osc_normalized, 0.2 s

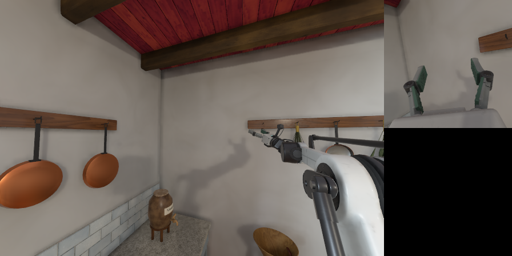R 807 -484 1771, 91 1 42, 1 -100 0, 90. Base. Head -15 -3. Camera 66 175 1749, 96 -26 5, -26 -97 0

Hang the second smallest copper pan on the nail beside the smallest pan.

[0.000, 0.000, 0.000, 0.000, 0.000, 0.000, -0.43, 0.309, -0.226, -0.189, 0.000, 0.000]
